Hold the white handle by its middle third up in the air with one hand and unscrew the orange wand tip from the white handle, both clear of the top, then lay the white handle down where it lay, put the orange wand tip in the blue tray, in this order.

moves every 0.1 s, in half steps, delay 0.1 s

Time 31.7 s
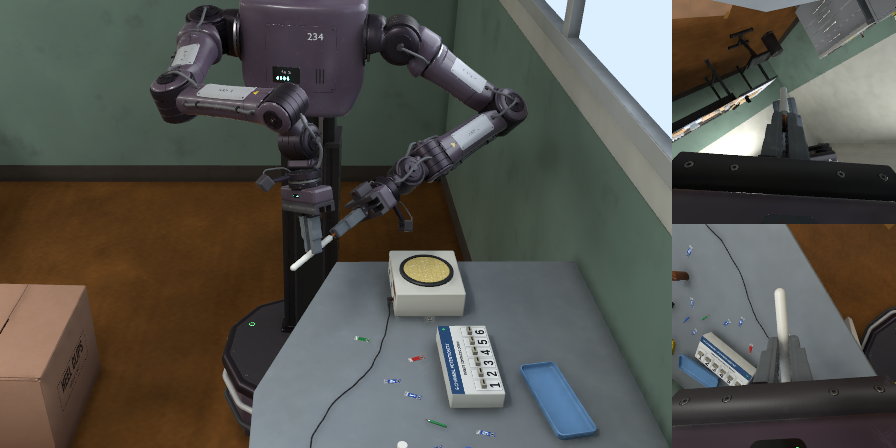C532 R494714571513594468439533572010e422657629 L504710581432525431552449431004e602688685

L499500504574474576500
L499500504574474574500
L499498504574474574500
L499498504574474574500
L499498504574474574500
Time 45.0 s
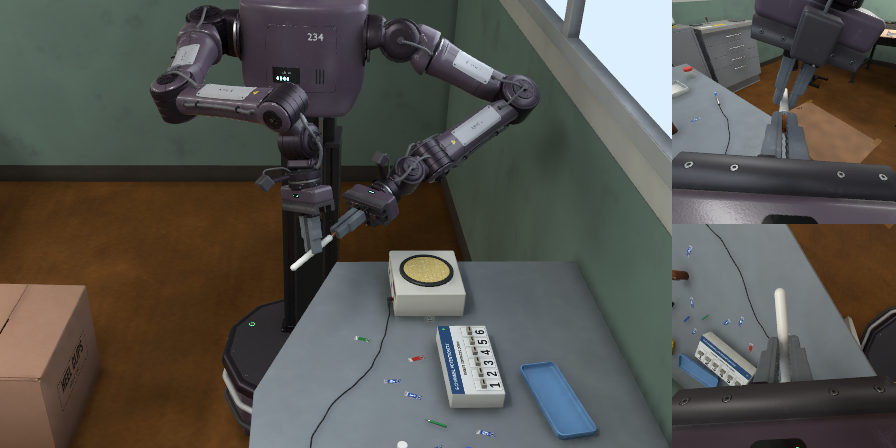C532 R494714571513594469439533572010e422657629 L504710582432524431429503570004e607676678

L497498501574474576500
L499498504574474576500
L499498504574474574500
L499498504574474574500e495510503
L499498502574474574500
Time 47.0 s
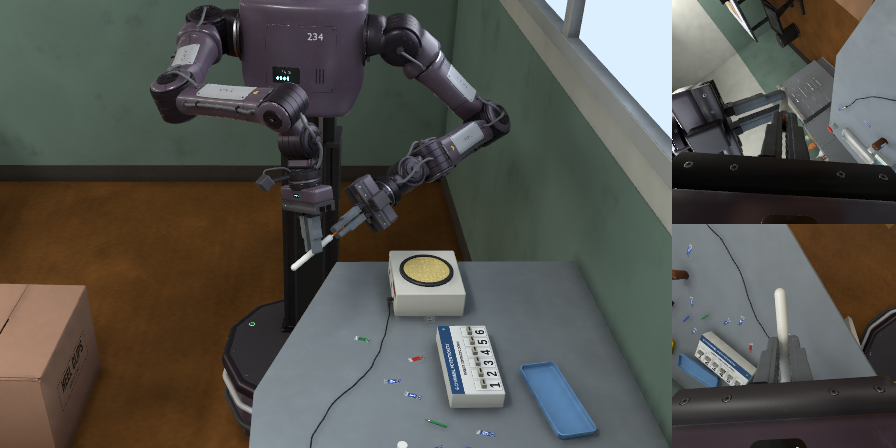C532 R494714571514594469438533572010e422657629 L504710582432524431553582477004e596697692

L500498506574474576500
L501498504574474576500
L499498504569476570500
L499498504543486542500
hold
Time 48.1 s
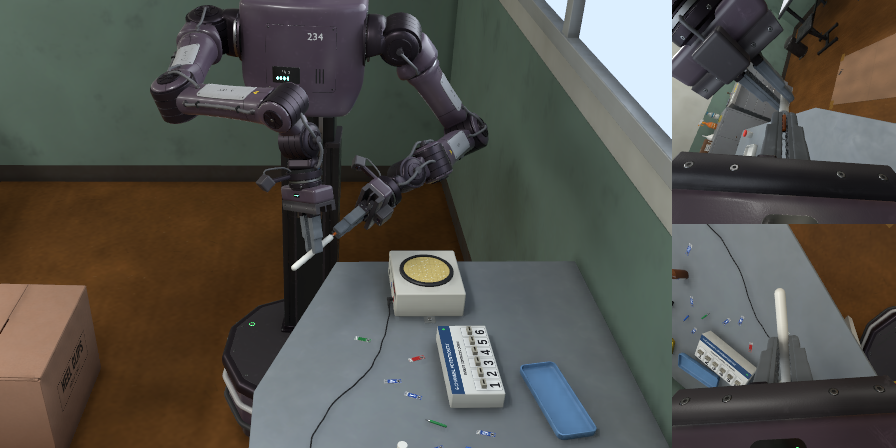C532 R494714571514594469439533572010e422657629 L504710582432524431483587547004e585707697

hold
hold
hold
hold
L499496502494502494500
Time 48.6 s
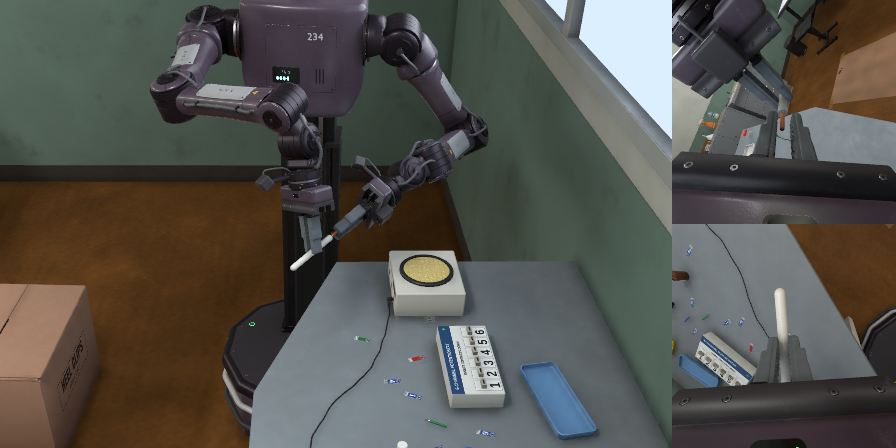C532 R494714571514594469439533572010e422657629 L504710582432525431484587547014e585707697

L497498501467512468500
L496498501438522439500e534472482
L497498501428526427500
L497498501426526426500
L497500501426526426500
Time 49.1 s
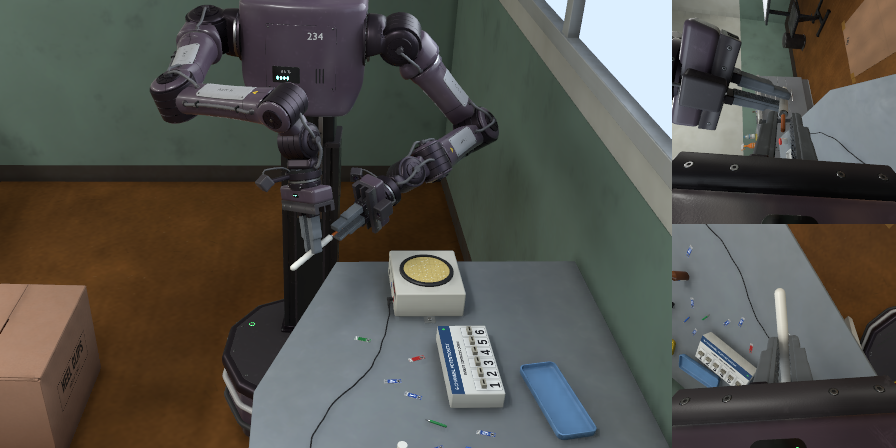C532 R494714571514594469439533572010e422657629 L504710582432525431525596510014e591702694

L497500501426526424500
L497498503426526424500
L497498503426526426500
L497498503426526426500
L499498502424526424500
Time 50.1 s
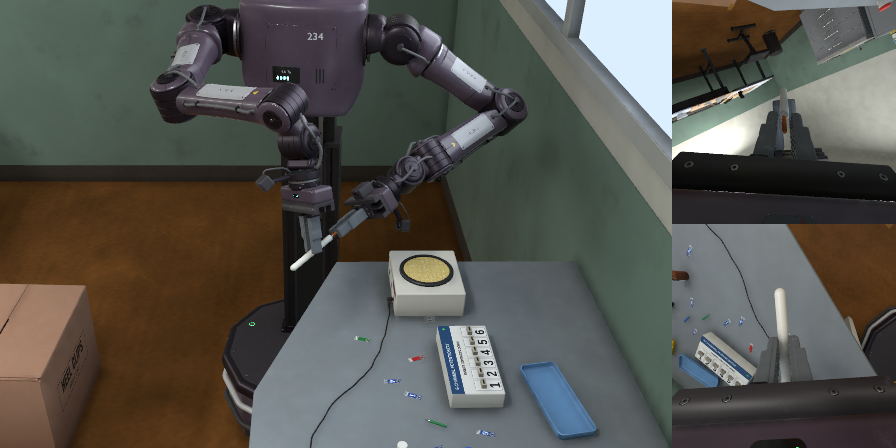C532 R494714571513594469439533572010e422657629 L504710582432525430548443433014e603686685

L499498502426526424500
L499498502424526424500
L499498504424526424500
L499498504426526426500
L497500503426526426500
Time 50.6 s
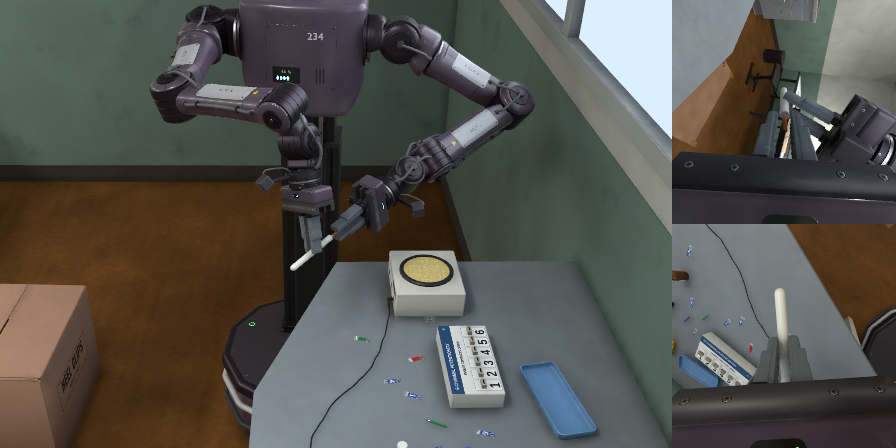C532 R494714571513594469439533572010e422657629 L504710582432524430475404490014e606681682

L497498501426526426500
L499498502426526424500
L499498502426526424500
L497498503426526424500
L497498503426526424500
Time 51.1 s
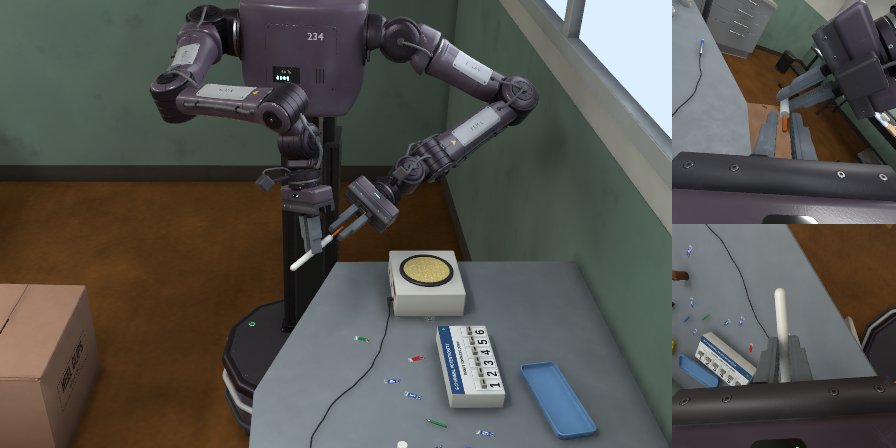C532 R494714571513594469439533572010e422657629 L504710582432524430428460556014e607677679

L499498504426528426486
L499498502426528426500
L499500502431524430500
L497498503458514456500
L497498503484506484500
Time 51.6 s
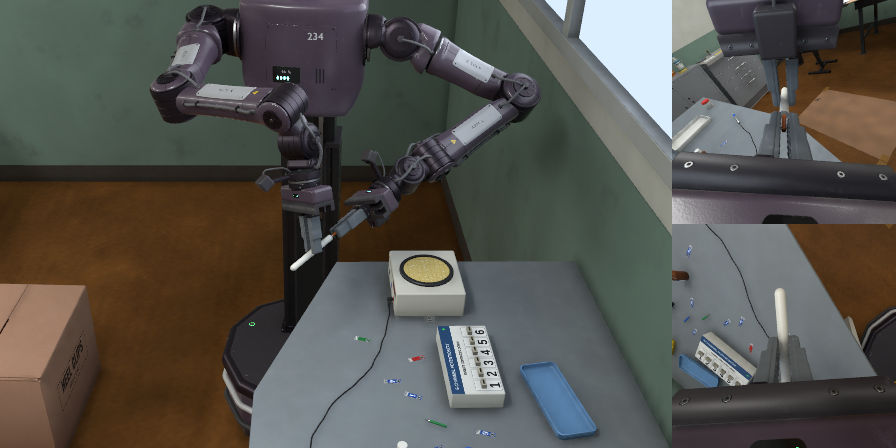C532 R494714571513594469439533572010e422657629 L504710582432524431450554567004e608674677

hold
hold
hold
hold
L499498504531488532500
L499498504565478564500
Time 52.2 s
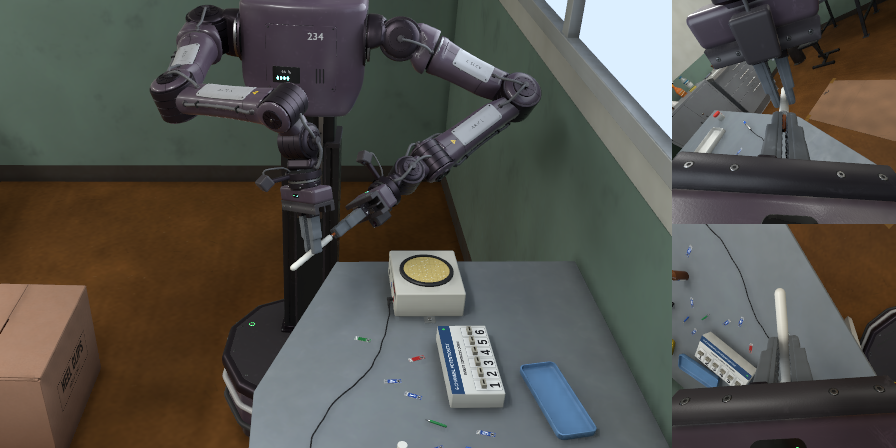C532 R494714571514594469439533572010e422657629 L504710582432524431453558566004e608674677

L497498503574474574500
L497498503572474575500
L497498503574474576500
L499498502574474574500
L499498502574474574500
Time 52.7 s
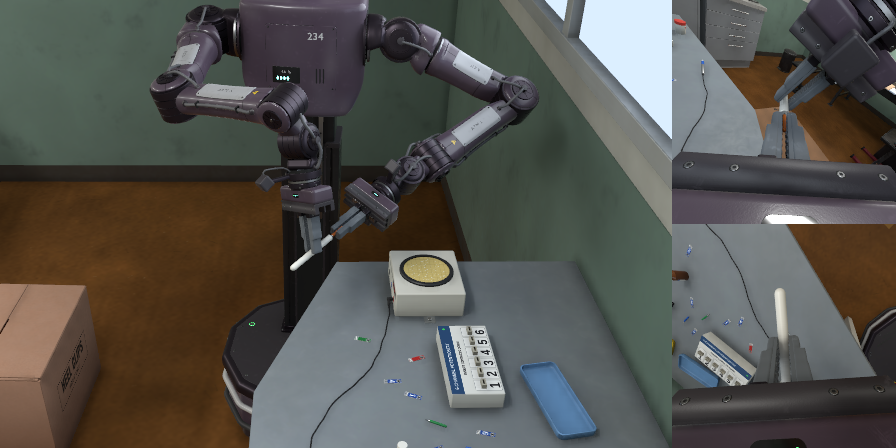C532 R494714571514594469439533572010e422657629 L504710582432524431428463558004e607677679

L499500502574472576500e495512503
L499498502574472576500
L499498502574474574500
L499498502574474574500
L499500502574474574500
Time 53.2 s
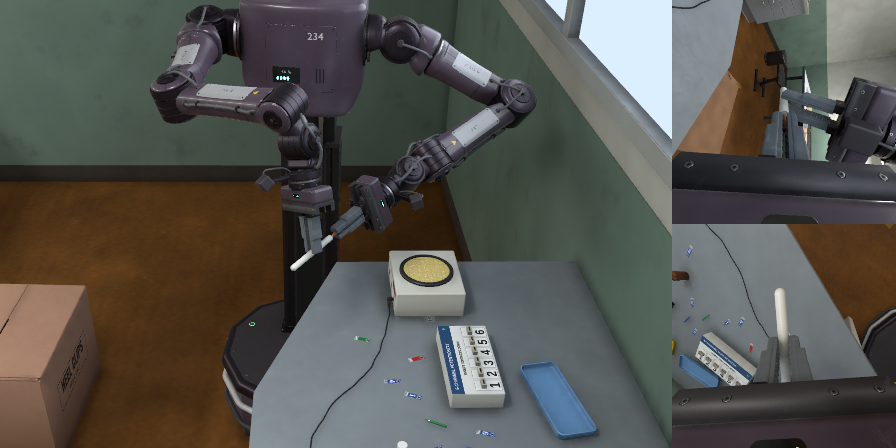C532 R494714571513594468439533572010e422657629 L504710582432524431474404492004e606679681

L499500504574472574500
L499500504574472574500
L499498502574474574500
L499498502574474576500
L499500502574474576500
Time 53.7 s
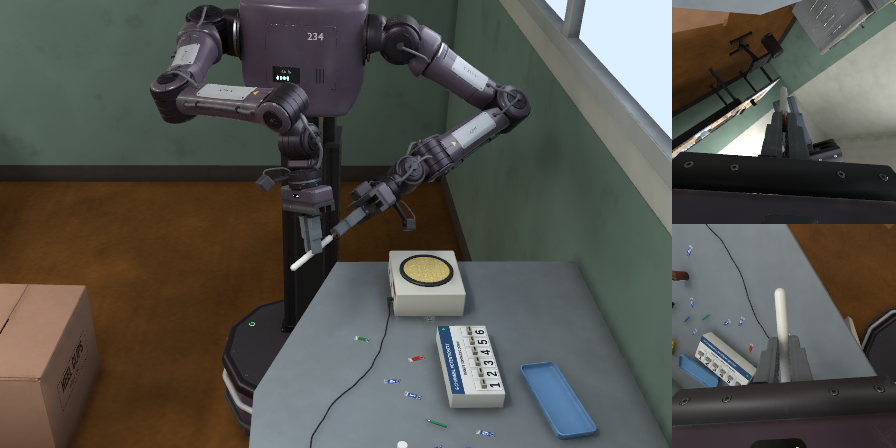C532 R494714571513594468439533572010e422657629 L504710582432524431546440434004e604684684

L499500504574474574500
L499500504574474574500
L499500504574474574500
L499498504574474574500
L499498504574474574500
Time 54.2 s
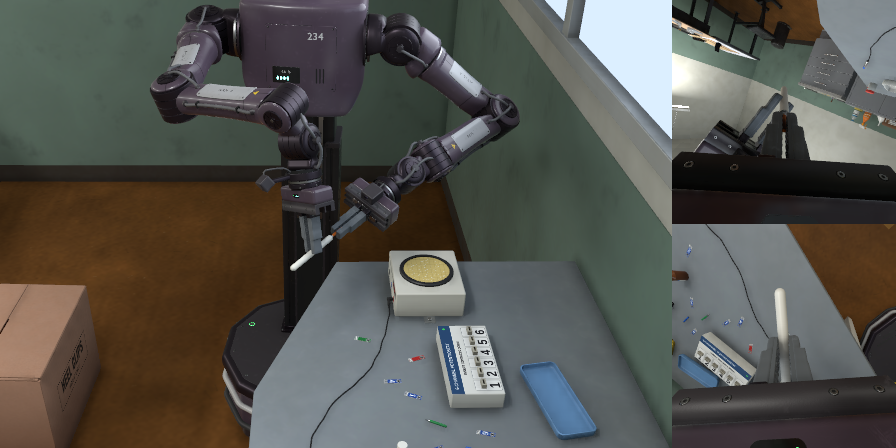C532 R494714571513594468439533572010e422657629 L504710582432524431572536441004e600692689

L499498504574474576500
L501498504574474576500e476528515
L500498506574474574500
L500498506574474574500
L500498506574474576500
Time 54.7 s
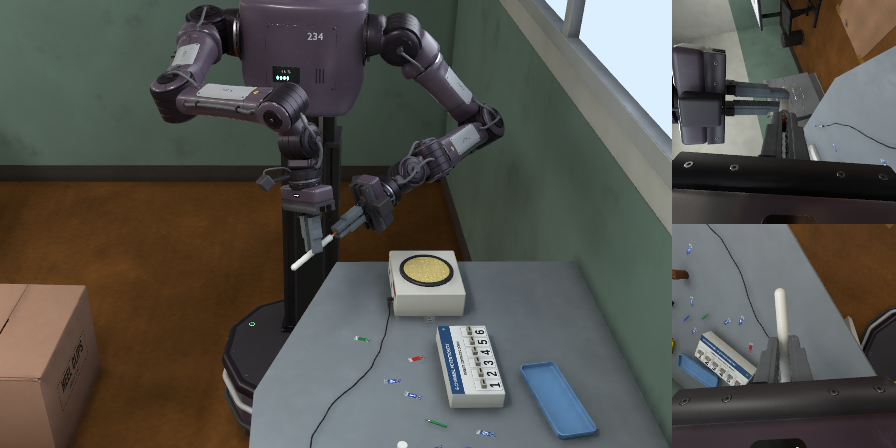C532 R494714571514594469438533572010e422657629 L504710582432524431527596507004e593700694

L499498504567476569500
L499498504543486542500
hold
hold
L501498504500500500500
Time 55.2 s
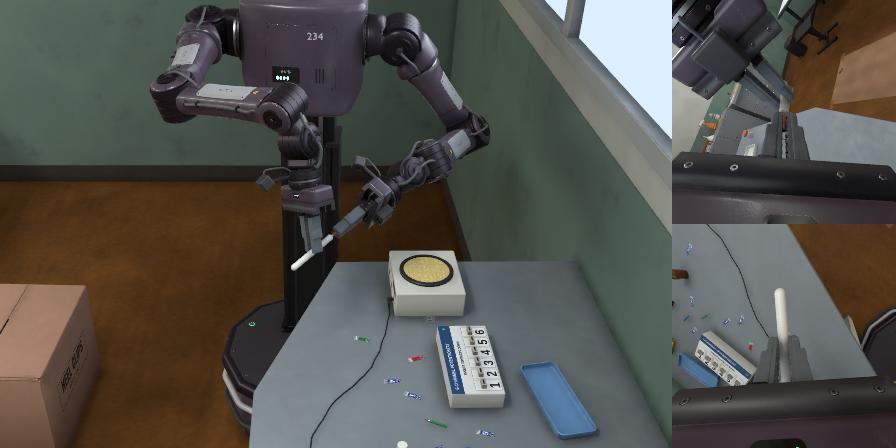C532 R494714571514594469438533572010e422657629 L504710582432524431484587546004e586706697

hold
hold
L498498506499500497510
hold
hold
hold
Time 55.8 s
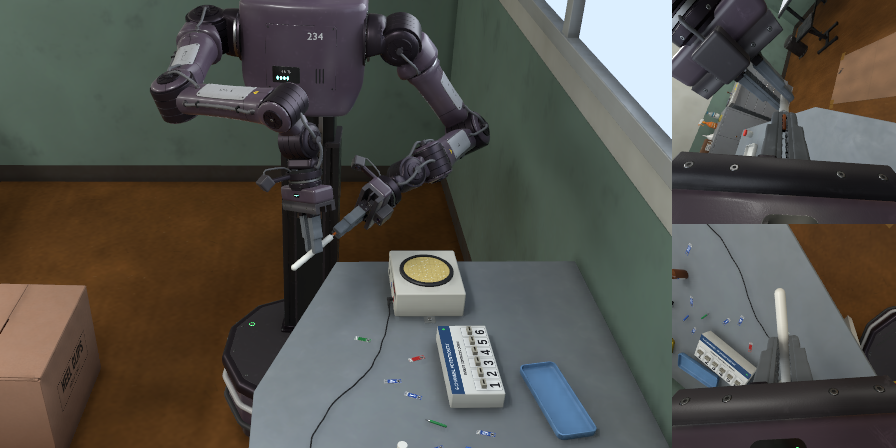C532 R494714571514594469438533572010e422657629 L504710582432524431484587547004e585706697

hold
hold
L497496501493502496500
L497496501467512468500
L497498501438522439500e534472480
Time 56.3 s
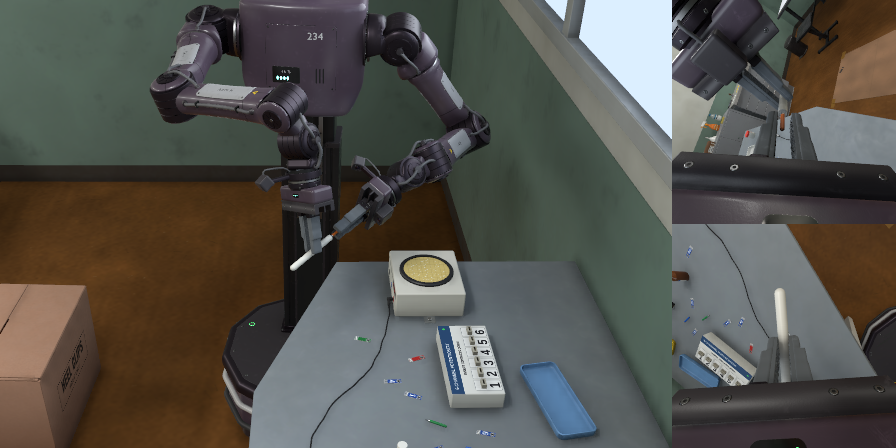C532 R494714571513594469439533572010e422657629 L504710582432524431489590542014e586706697

L498498499428526427500
L498500499426526424500
L497498501426526426500
L497498503426526426500
L497498503426526424500
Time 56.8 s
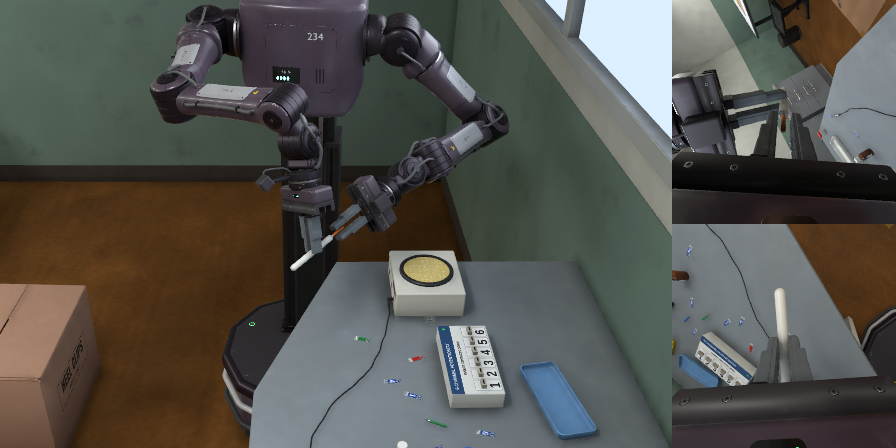C532 R494714571514594469439533572010e422657629 L504710582432524431556579473014e595698692

L497498501426526424500
L497500501426526424500
L499500502426526426500
L499498504424526426500
L499498504426526424500
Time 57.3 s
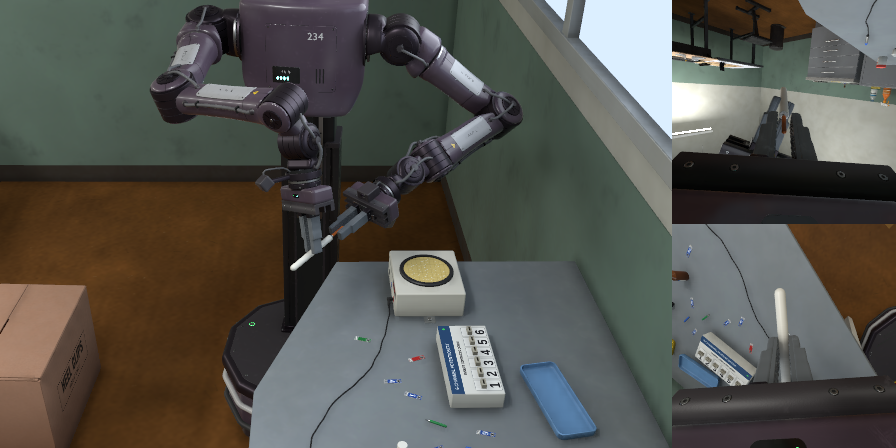C532 R494714571513594469439533572010e422657629 L504710582432524431569490429014e601690687

L497498503426526424500
L499498502426526424500
L499498502426526424500
L497498503426526426500
L499498504426528426500
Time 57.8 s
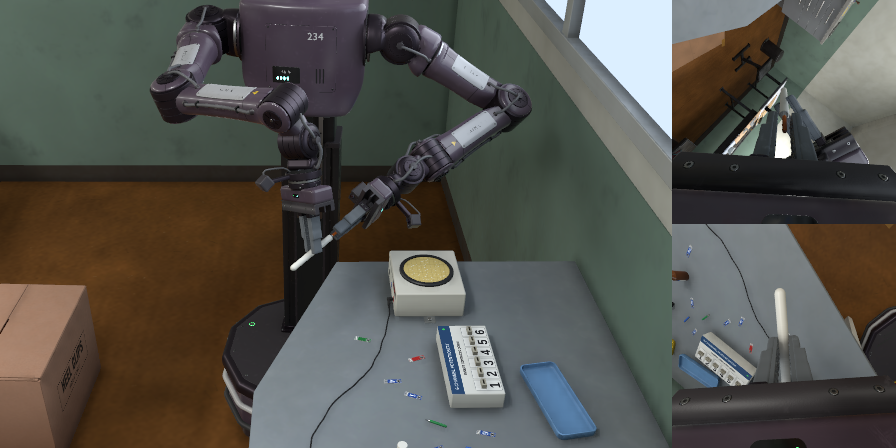C532 R494714571513594469439533572010e422657629 L504710582433525430514411455014e605683683

L499498502426528424500
L499498502424526426500
L497498503424526426500
L497498503426526424500
L499498502426526424500
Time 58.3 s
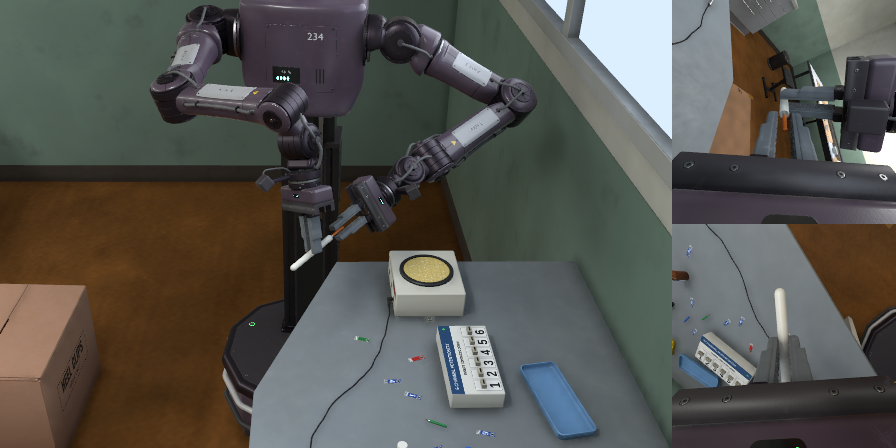C532 R494714571513594469439533572010e422657629 L504710582432524431444422527014e606679681

L499498502426526426500
L499498504426526426500
L497498503426526424500
L497498501424526424486
L497498501426528426500
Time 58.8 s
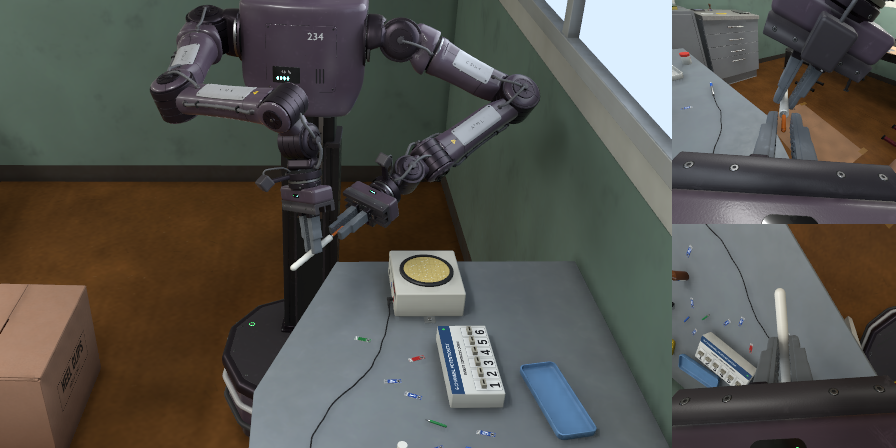C532 R494714571513594469439533572010e422657629 L504710582432524430430510571014e607675678

L499500504431526430500
L499500504458516456500
L499498502486504485500
hold
hold
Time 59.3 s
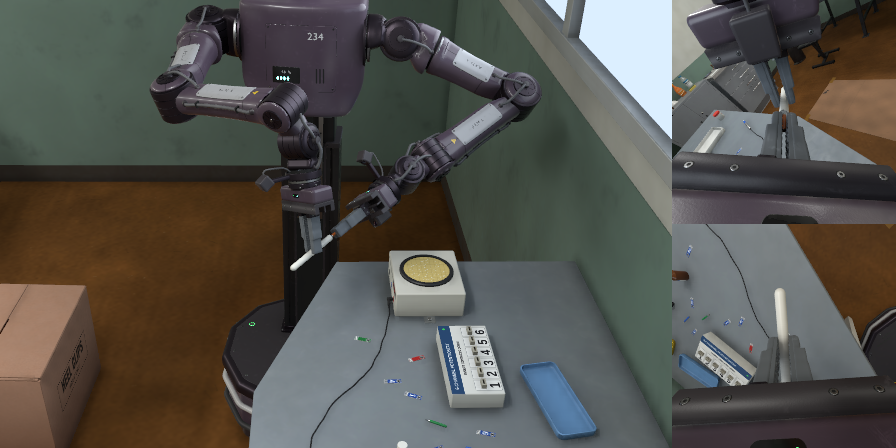C532 R494714571514594469439533572010e422657629 L504710582432525431456562565004e608674677

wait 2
L497498503531490532500
L497498503563478564500
L497498503572474575500
L499498504574474576500
L499498504574474574500
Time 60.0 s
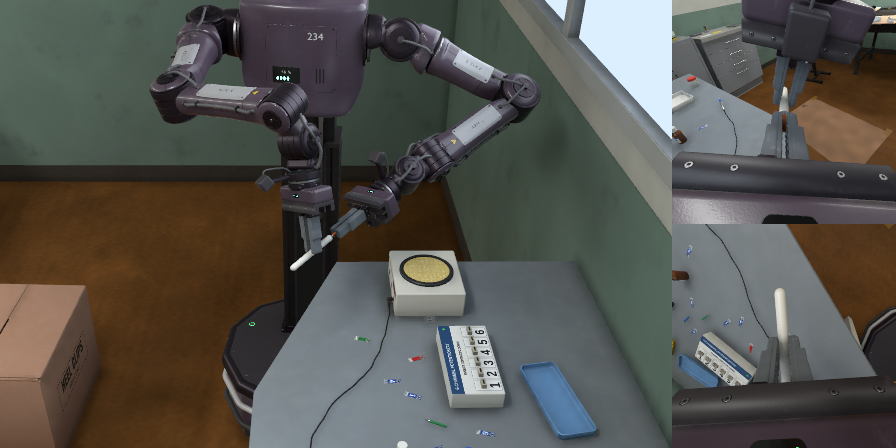C532 R494714571514594469439533572010e422657629 L504710582432524431432513572004e607675678

L497498501574472574500
L497498501574472574500e496510501
L499498502574474576500
L499498502574474576500
L499500502574474574500
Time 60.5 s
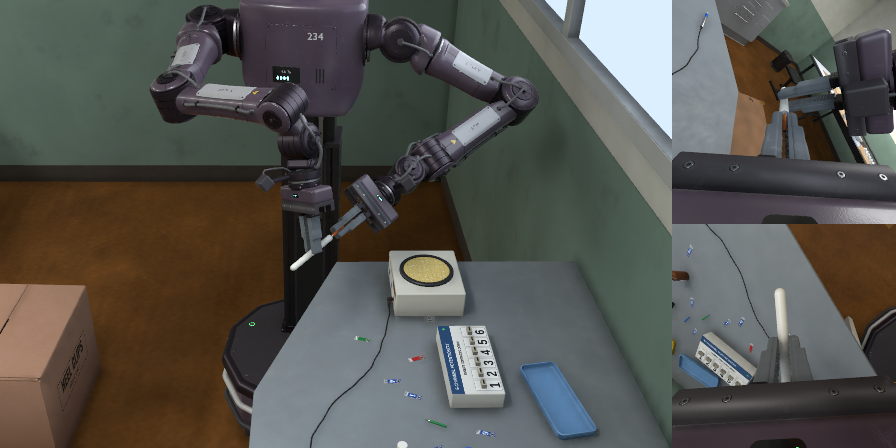C532 R494714571514594468439533572010e422657629 L504710582432524431443423529004e607678680

L499498502572474573500
L499498502574472574500
L499498504574472574500
L499500504574474576500
L497500501574474576500
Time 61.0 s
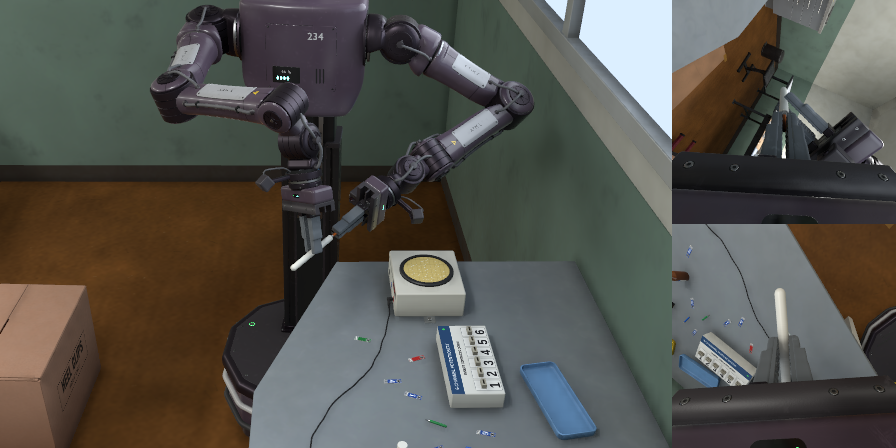C532 R494714571513594469439533572010e422657629 L504710582432524431511410458004e605682683

L497500501574474574500
L499498502574474574500
L499498504574474574500
L499500504574474574500
L499500504574474574500
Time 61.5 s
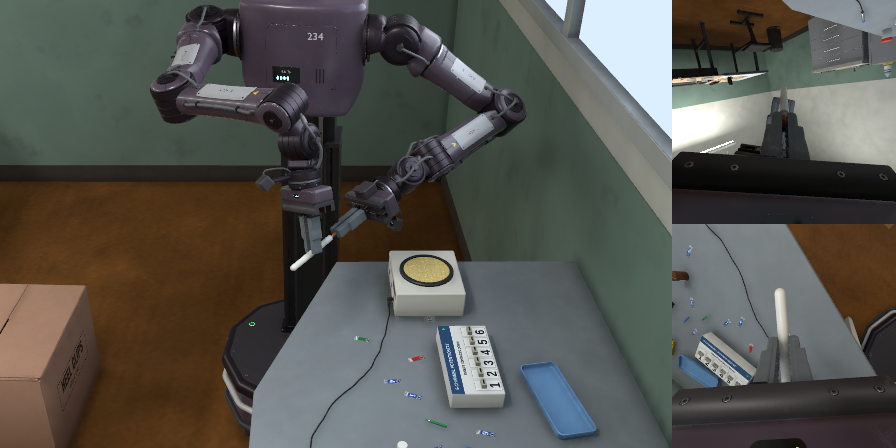C532 R494714571513594468439533572010e422657629 L504710582432524431568487428004e602688687

L499500504574474574500
L499498504574474576500e481528513
L501498504574474576500
L501498504574474574500
L500498506574474574500
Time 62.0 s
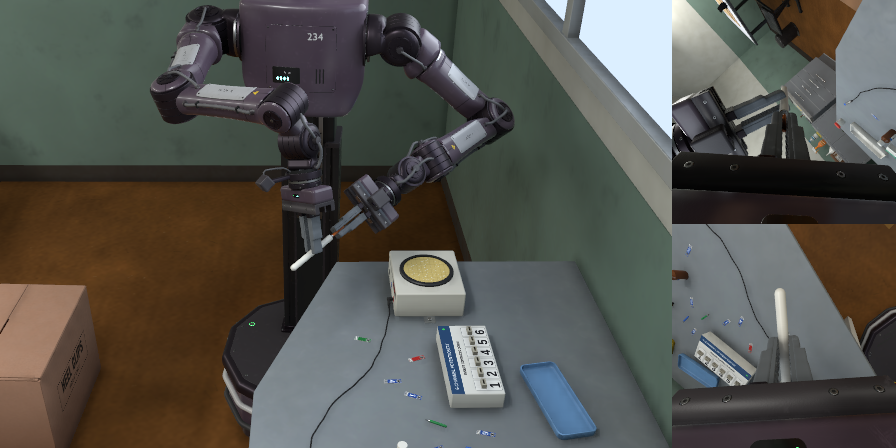C532 R494714571514594469438533572010e422657629 L504710582432524431557577470004e597696691

L500498506574474574500
L498498506574474576500
L499498504567476569500
L499498504541486541500
L499498504514494513500
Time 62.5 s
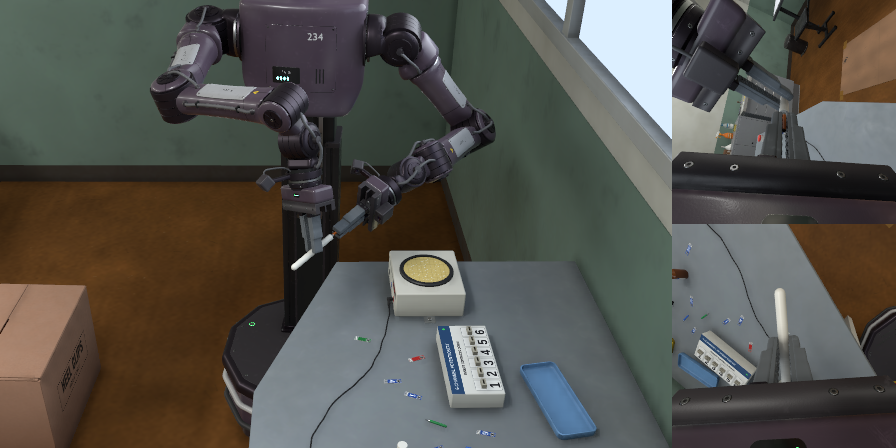C532 R494714571514594469438533572010e422657629 L504710582432524431491591541004e588705696

hold
hold
L501498504498502499510
hold
hold
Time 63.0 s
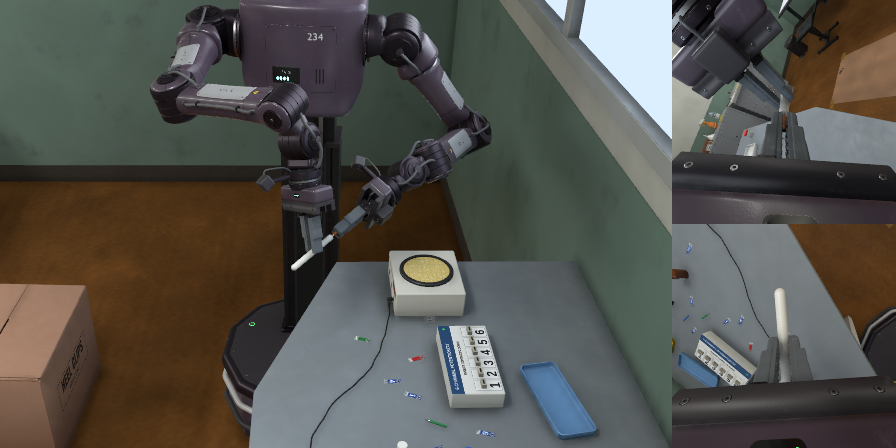C532 R494714571514594469438533572010e422657629 L505710582432524431484587546004e586706697

hold
L497496503494502494500
L495498503469510468500
L496498501440520440500e532472479
L498498499428526427500
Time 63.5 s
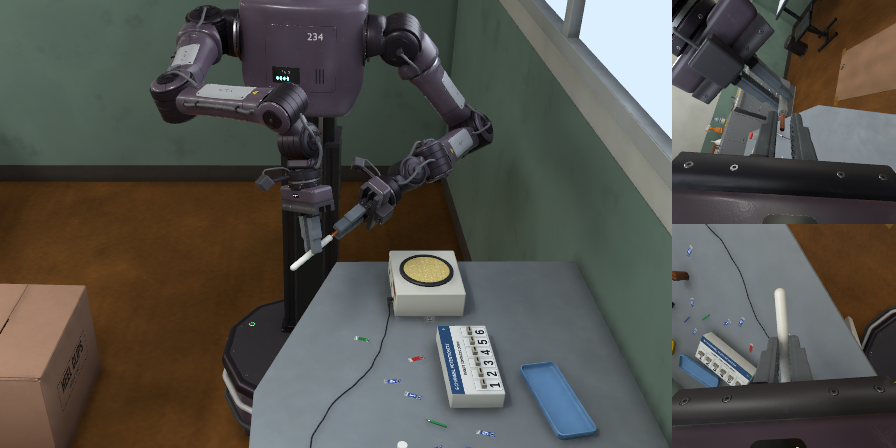C532 R494714571514594469439533572010e422657629 L504710582432524431495593537014e588705696

L500498500426526424500
L497498501424526424500
L495498503426528426500
L497498501426528426500
L499498502426526426500
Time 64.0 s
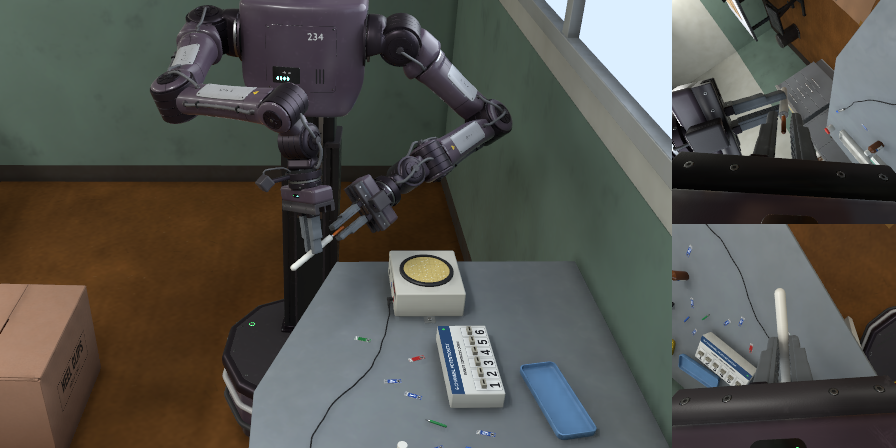C532 R494714571514594469439533572010e422657629 L504710582432524431560572466014e597695691

L499498502424526424500
L499498504424526424500
L497498503426526426500
L497498503426526426500
L499498502426526424500
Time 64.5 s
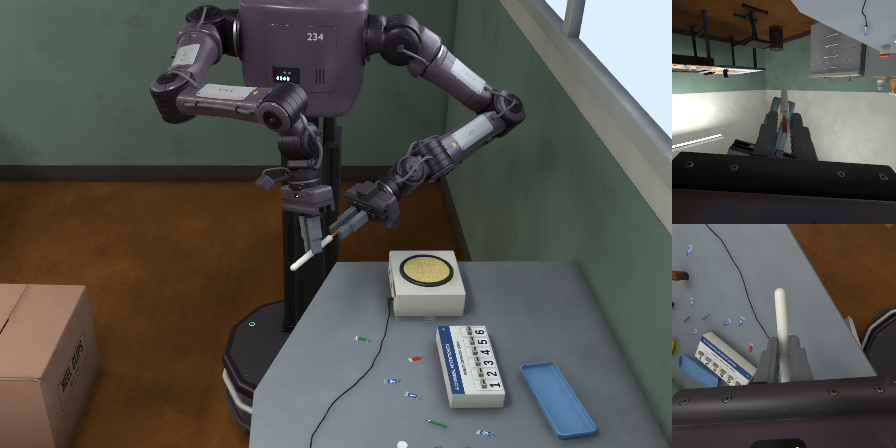C532 R494714571513594469439533572010e422657629 L504710582432524431566480428014e602688686

L499498502426526424500
L499498504426526426500
L497498503426526426500
L497498501426526426500
L499500502424526424500
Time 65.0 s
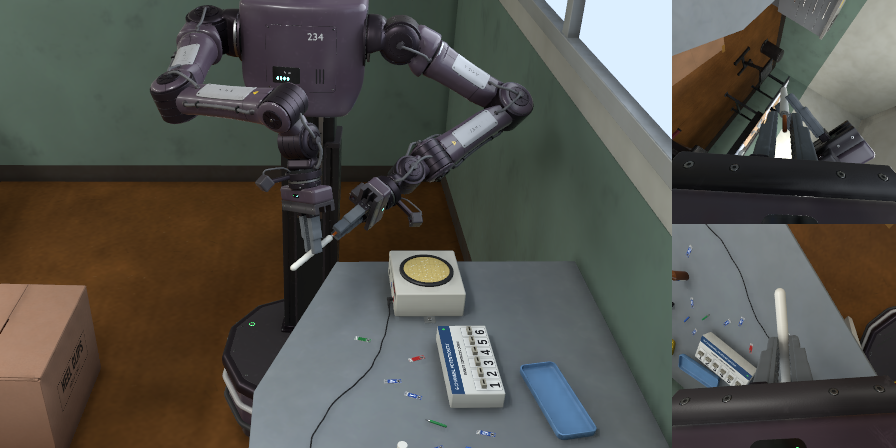C532 R494714571513594469439533572010e422657629 L504710582432524431506408462014e605682683

L499498504424526424500
L497498503426526426500
L499498504426526424500
L499498502426526424500
L497498501426528426500
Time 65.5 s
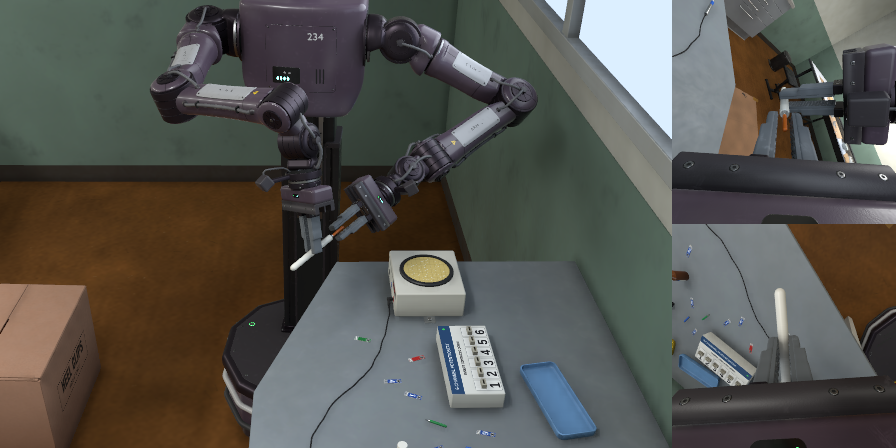C532 R494714571513594469439533572010e422657629 L504710582433524430439428533014e607678680

L497500503426528426500
L499498504426526424500
L499496502424526424486
L499498502424526426500
L499500504431524430500
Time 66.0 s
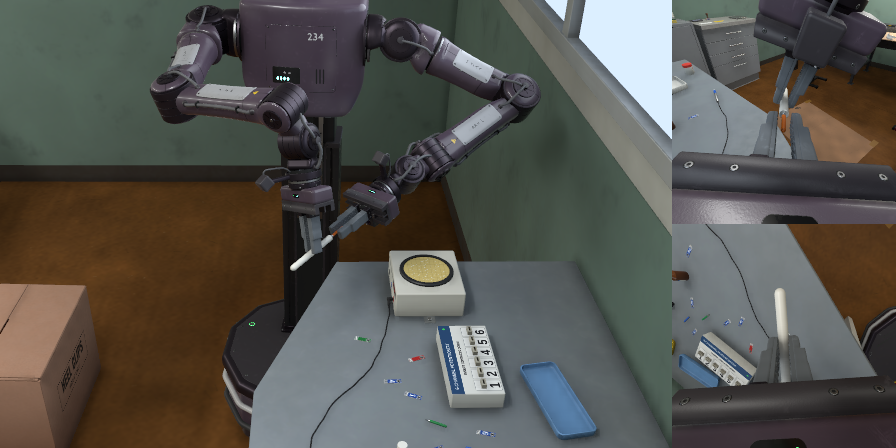C532 R494714571513594469439533572010e422657629 L504710582432524431433520572014e608675678

L497498503458516456500
hold
hold
L497498503500500500500
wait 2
L497498503531488532500
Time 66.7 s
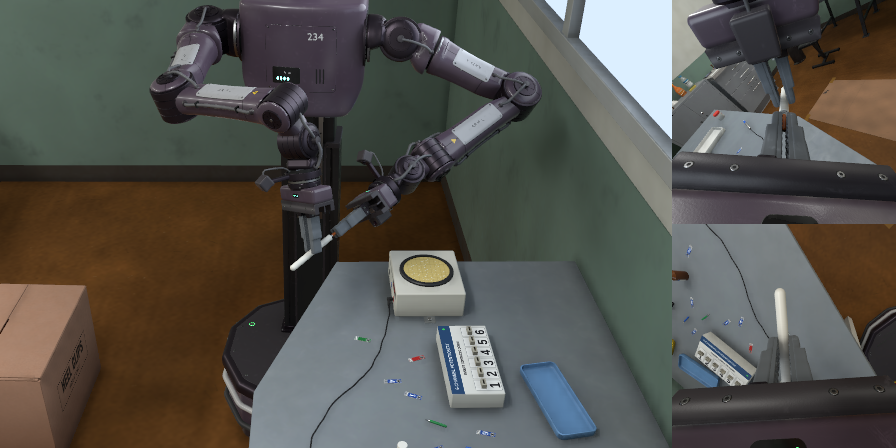C532 R494714571514594469439533572010e422657629 L504710582432524431456562565004e608673677

L497498503562478565500
L497498503572474575500
L499498502574474576500
L497498501574474576500
L497498501574474574500
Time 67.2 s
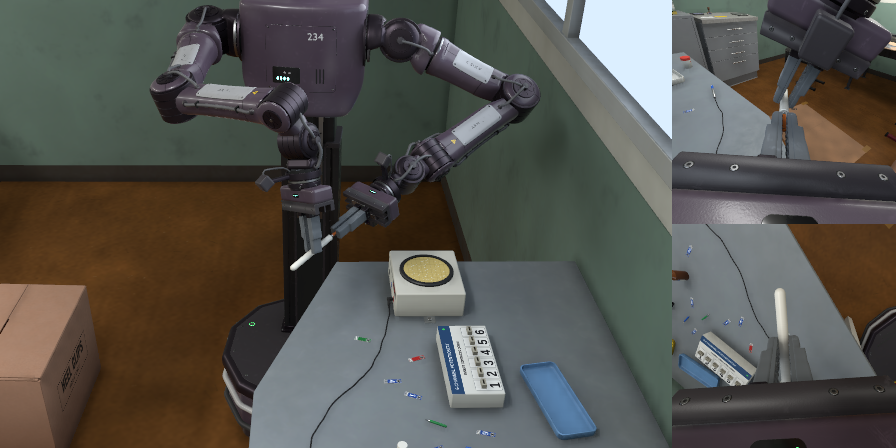C532 R494714571514594469439533572010e422657629 L504710582432524431427493568004e607675679

L497498501574474574500e496508501
L499498502574474576500
L499500502574474576500
L497500501574472574500
L497498501574472574500
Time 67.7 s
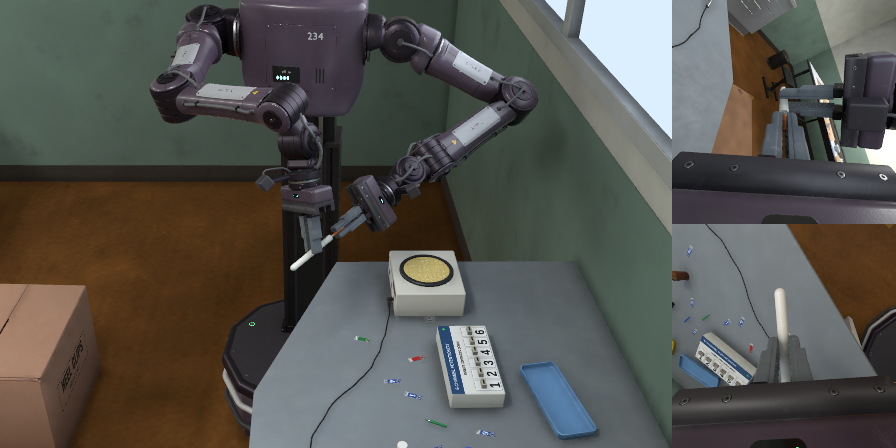C532 R494714571513594468439533572010e422657629 L504710582432524431454412515004e607678680

L499498502572474573500
L499498502572474573500
L499500502574474574500
L499500502574474576500
L497500501576472576500
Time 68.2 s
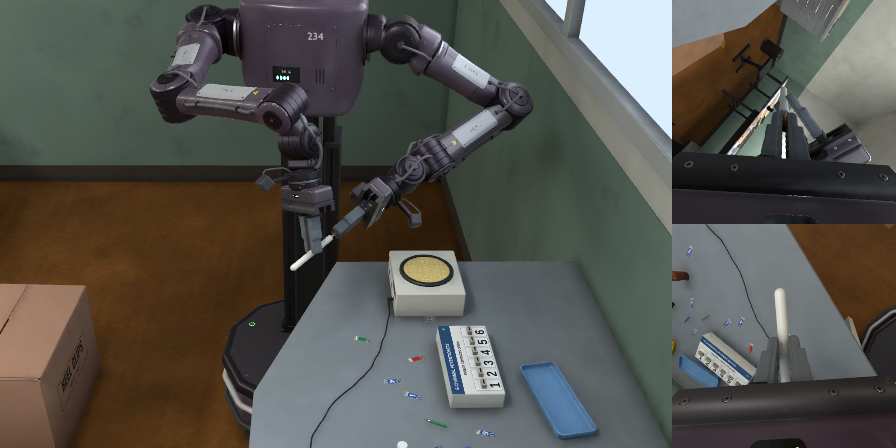C532 R494714571513594468439533572010e422657629 L504710582432524431526419447004e605682683

L497500501576472574500
L499498504574474574500
L499500504572474573500
L497500503572474573500e484526509
L499500504574474576500
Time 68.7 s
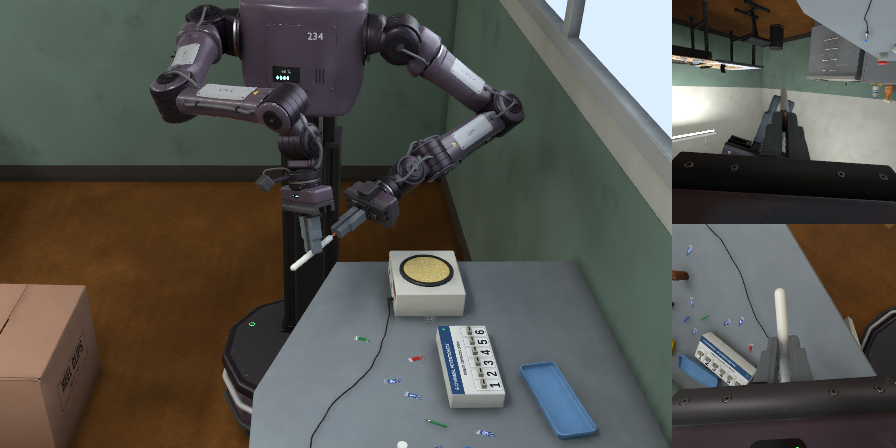C532 R494714571513594468439533572010e422657629 L504710582432524431573507432004e601689688

L499498504574474576500
L499498504574474574500
L501498504574474574500
L500498506574474576500
L500498506574474576500
